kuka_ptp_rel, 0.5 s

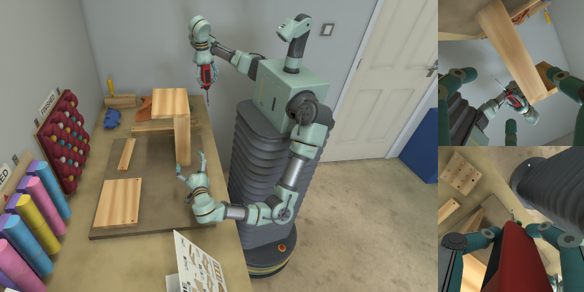R joints 100 58 -61 129 -112 146 100, 303 -262 377, -11 7 -99, -21 97 9, 38, tips 0 -23 146, 26 15 146, -24 13 146. L joints 23 24 -15 87 -94 99 -16, 455 74 169, -8 -100 -1, 100 -8 0, 102, tips 0 60 147, 51 -29 147, -51 -29 147. Torso joints 427. Base. Camera 653 827 900, -30 -72 -63, -94 33 6

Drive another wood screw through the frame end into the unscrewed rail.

R: PTP_REL {A1 15.90, A2 -18.96, A3 -10.08, A4 -20.35, A5 2.99, A6 -1.55, A7 7.63}
R: GRIP(23.5)
L: PTP_REL {A1 2.83, A2 -5.13, A3 -3.98, A4 -2.41, A5 -2.10, A6 -1.21, A7 0.23}
L: GRIP(108.3)
